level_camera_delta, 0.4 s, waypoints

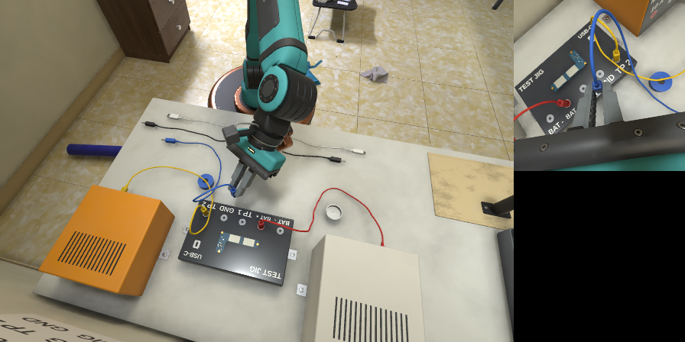R -47 489 235, -44 78 -45, -71 0 70, 11. Camera 607, -1 87 49, 100 1 0

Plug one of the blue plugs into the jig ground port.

R492527493499498501489
